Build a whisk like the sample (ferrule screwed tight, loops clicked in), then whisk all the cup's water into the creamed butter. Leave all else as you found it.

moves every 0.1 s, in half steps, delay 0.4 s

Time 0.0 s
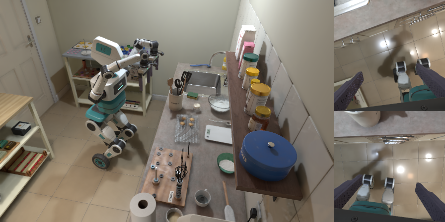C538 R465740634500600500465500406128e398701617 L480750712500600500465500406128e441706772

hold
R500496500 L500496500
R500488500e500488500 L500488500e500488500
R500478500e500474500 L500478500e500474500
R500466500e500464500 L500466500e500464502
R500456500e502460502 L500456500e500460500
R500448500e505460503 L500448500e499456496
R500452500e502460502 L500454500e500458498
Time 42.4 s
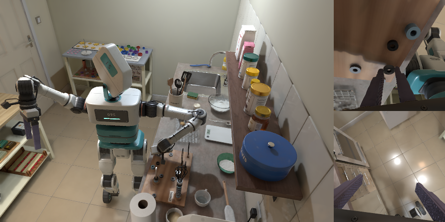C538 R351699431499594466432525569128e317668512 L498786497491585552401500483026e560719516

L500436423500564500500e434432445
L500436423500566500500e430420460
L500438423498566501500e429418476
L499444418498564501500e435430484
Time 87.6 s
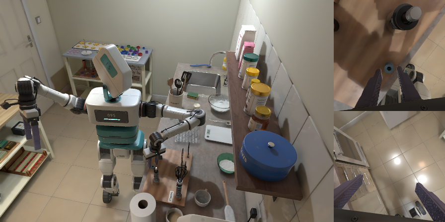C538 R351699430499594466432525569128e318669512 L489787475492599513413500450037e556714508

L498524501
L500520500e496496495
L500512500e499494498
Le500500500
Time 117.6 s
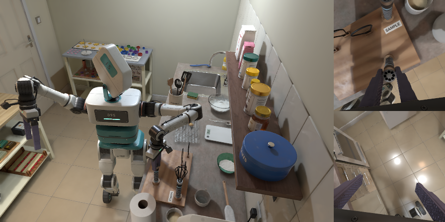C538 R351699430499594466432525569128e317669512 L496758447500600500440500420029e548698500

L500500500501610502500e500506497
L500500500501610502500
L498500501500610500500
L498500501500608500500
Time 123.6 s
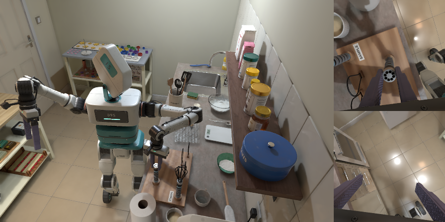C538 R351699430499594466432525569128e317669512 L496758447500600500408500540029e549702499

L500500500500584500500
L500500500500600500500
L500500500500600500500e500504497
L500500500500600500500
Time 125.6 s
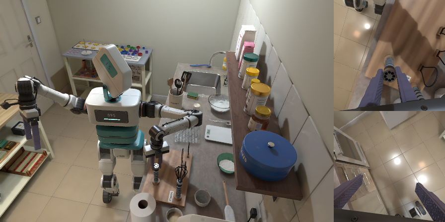C538 R351699430499594466432525569128e318669512 L496758447500600500594500535029e549707497

hold
hold
hold
hold
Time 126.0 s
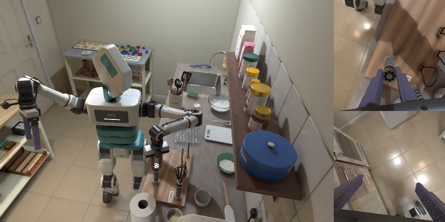C538 R351699430499594466432525569128e318669512 L496758447500600500594500535029e549707497

hold
hold
L519500476497486500528
L540500457494474499500e504496509
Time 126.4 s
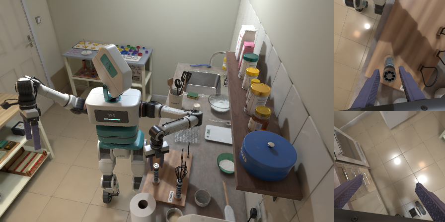C538 R351699430499594466432525569128e318669512 L496758447500600500594500535046e549707497

L560502483493466500500
L573500520491462502500
L582500549490458503500
L586500558490456503500
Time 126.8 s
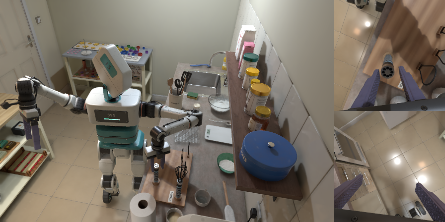C538 R351699431499594466432525569128e318669512 L499758443500600499591500541046e549707497

L586500561491454504500
L584502562491454504500
L580508557491458504500
L570518547492462506500
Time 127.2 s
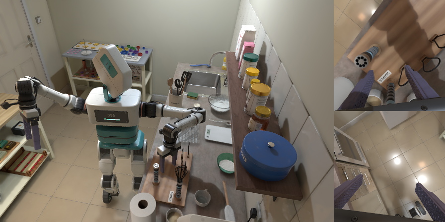C538 R351699431499594466431525569128e318669512 L515759449500600491575506566074e557711510

L550544527495462506500
L532568506495464506500
L517570492494468505500
L506558491495476504500e497516522
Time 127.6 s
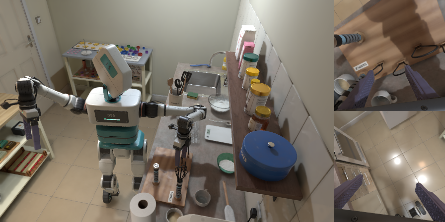C538 R351699431499594466432525569128e318669512 L533760461500599483548515586074e562723532

L501532494497486502500
hold
hold
L500500500
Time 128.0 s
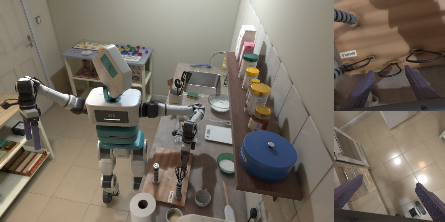C538 R351699430499594466432525569128e318669512 L539773463500598479524521595074e562730544

L500500500500500500469
L498500501
L497500500
hold
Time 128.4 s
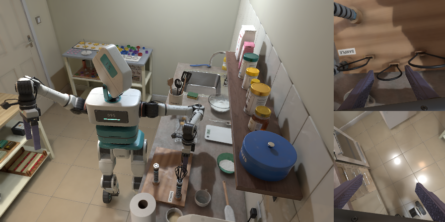C538 R351699430499594466432525569128e318669512 L539776462500597478520522596074e562731546

hold
hold
hold
hold
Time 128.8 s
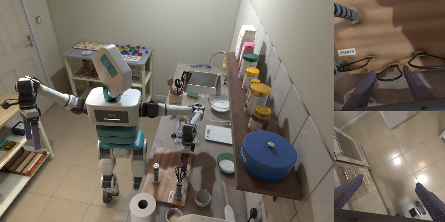C538 R351699431499594466432525569128e318669512 L539776462500597478520522596059e562731546

L497468500502510499500
L492434499503520500500
L474420492504532499500
L455422486507544500500
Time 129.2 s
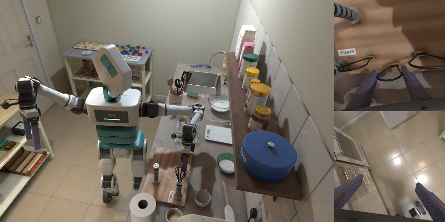C538 R351699430499594466432525569128e318669512 L539776462500597478520522596058e562731546

L439428478506550501500
L431434474504550502500
L428436474504550502500
L428436474502550503500
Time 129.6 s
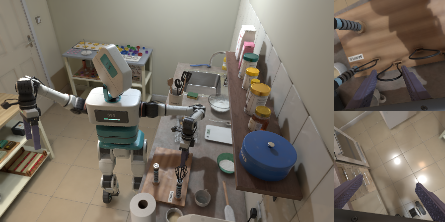C538 R351699431499594466432525569128e318669512 L535762461496598480538519591058e562728540

L427438472501550504500e479444438
L425440474501550504500e474442442
L426448475499548506500e471456442
L429464476499544506500e469466446
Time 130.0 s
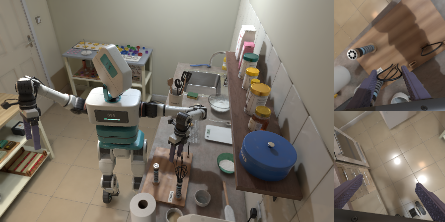C538 R351699431499594466432525569128e318669512 L520747456489599487569517570058e561717524

L439482476499536506500
L451496482498526504500
L473502490498514504500
hold
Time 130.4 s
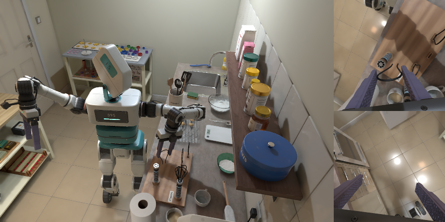C538 R351699431499594466432525569128e318669512 L503735450482598493590519540058e555706509

hold
hold
hold
L500508500500498500500
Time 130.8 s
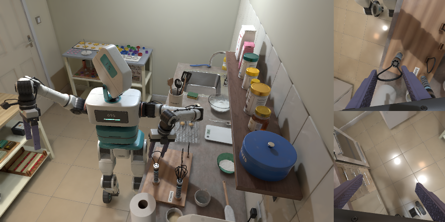C538 R351699430499594466432525569128e318669512 L495734447479598496595522524058e551702502

L500516500
L500522500
L500524500
L500526500
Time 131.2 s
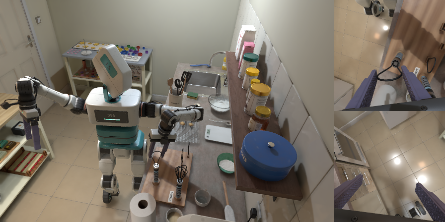C538 R351699430499594466432525569128e318669512 L495734447478598496594522525058e551702502

L500526500
hold
L502524499
hold
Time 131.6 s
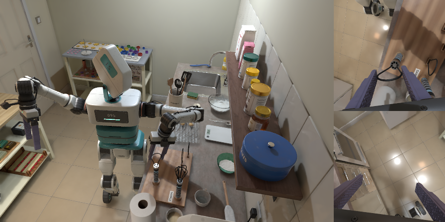C538 R351699430499594466432525569128e318669512 L495738447478597495594522525058e552704503

hold
L502512499504500499519
L502502499
L502500499
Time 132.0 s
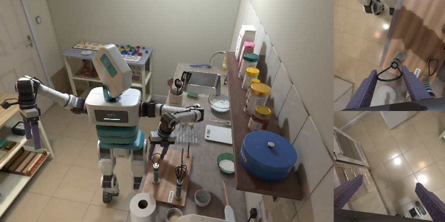C538 R351699431499594466432525569128e318669512 L495739447478597494594523525058e553705503

L501500502
hold
hold
hold
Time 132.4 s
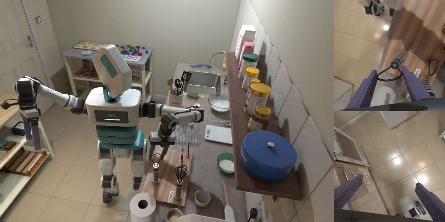C538 R351699430499594466432525569128e318669512 L495739447478597496594523525058e552705503

hold
hold
hold
hold
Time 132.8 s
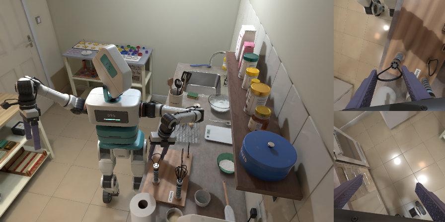C538 R351699430499594466432525569128e318669512 L495739447478597496594523525064e552705503

L496500535
L496502571500496500500
L517516582499478498500
L541530582498460497500
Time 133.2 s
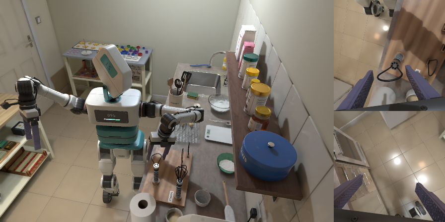C538 R351699430499594466432525569128e318669512 L495739447478598496594522526077e552705503

L558540577498450497500
L564540572497446500500
L568538571497446500500
L571534572497446500500
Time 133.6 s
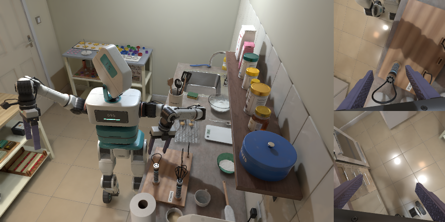C538 R351699431499594466432525569128e318669512 L497741461480598493591521536077e556708511

L573530570494446499500
L573528570494448499500
L578526567494448502500e466558621
L581526564494450502500e449534636
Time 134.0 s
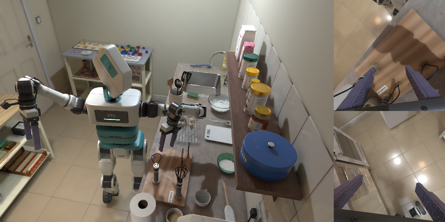C538 R351699430499594466432525569128e318669512 L511749477486597482570523568077e563723533

L582528563496460501500e436518635
L581534554496474501500e428504624
L571550534497486500500e433486600
L554564515e449480568
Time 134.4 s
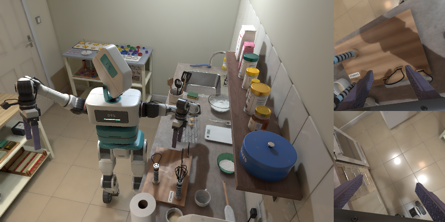C538 R351699430499594466432525569128e318669512 L528756492493596472537528588077e558739558

L533564498
L516552485
L506530488
hold
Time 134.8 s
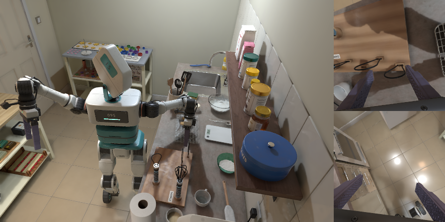C538 R351699431499594466432525569128e318669512 L544765502498595469521531593077e543740585

hold
hold
L497500500500500500469
L496502498
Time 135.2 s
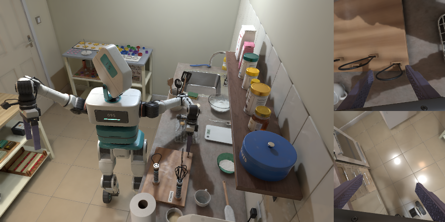C538 R351699430499594466432525569128e318669512 L547774500498595469521531593077e540739590

hold
hold
hold
hold
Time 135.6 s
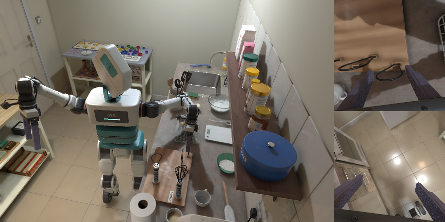C538 R351699430499594466432525569128e318669512 L547774500498595469521531593077e539739590

hold
hold
L500462500
L499422498e530478473
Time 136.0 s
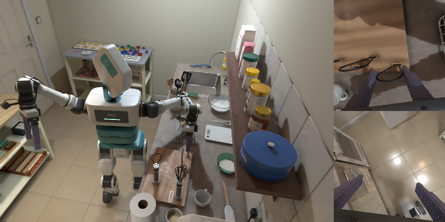C538 R351699430499594466432525569128e318669512 L547774500498595469521531593061e539739590

L491402492e540458463
L482398483e536424468
Re500500500 L470402470500502500500e534402465
L459410456501504502500e529398456
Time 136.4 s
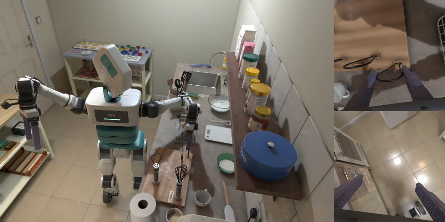C538 R351699431499594466432525569128e318669512 L547768500498595469521531593061e541738589

L449418446501508502500e530408437
L444424439500512503500e526418428
L443426440500514503500e519424428
L443428440500512503500e516434418
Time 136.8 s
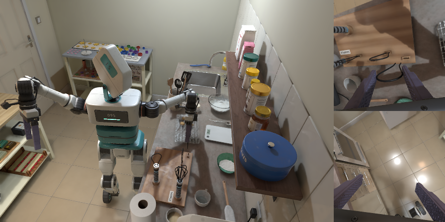C538 R351699431499594466431525569128e318669512 L542747495499595469522530593061e548724582

L447432442500512503500e510442420
L450436447499512506500e491432442
L450434447499510506500e473416458
L445428444498512504500e460408457
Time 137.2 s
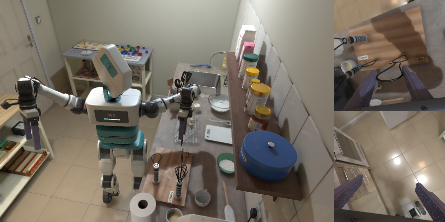C538 R351699430499594466432525569128e318669512 L530730483495596471530529591061e554705567

L439434436497512502500e453412450
L433446428498512504500e450422443
L428466424500514503500e459442428
L428486424500514503500e478472417
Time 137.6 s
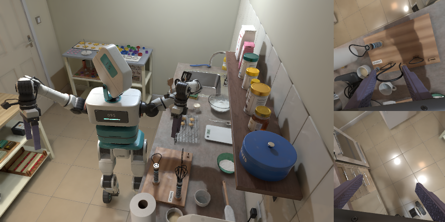C538 R351699431499594466431524569128e318669512 L519716471491596473536529589061e552688553

L436502431498510504500e485490424
L451508444498508504500e492498439
L468506464e498504457
L486504485498502501500
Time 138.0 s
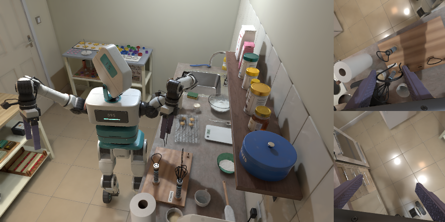C538 R351699431499594466432525569128e318669512 L504706456487596475545529585061e542671539

L498502497
hold
L500500500
L500508500
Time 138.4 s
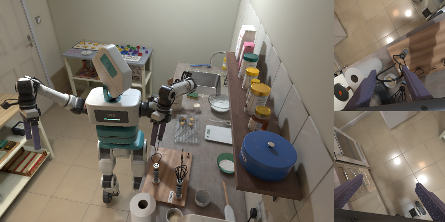C538 R351699430499594466432525569128e318669512 L495707446484595475548530582061e539669525

L500524500498500501500
L500546500
L500570500
L500586500
